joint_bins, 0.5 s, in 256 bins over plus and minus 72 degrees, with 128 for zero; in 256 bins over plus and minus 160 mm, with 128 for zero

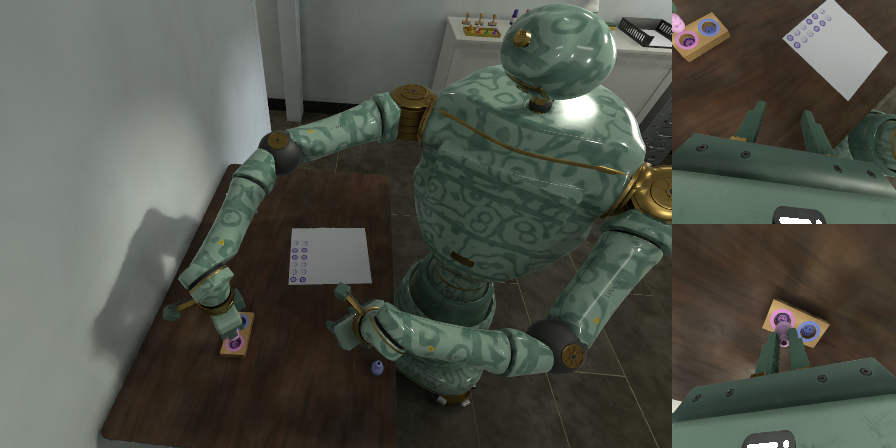R joints 95 37 -107 55 -106 85 13, 615 -349 79, -1 0 -100, -34 -94 0, 14. L joints 65 -2 -63 71 103 -90 -24, 459 -154 110, -21 -58 -79, -94 34 0, 50. Torso joints 281. Base. Camera 778 32 816, -56 -38 -73, -58 81 3

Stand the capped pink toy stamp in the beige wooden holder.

127 127 128 126 128 127 128 0 128 128 128 128 128 128 128 117 128 128 128 128
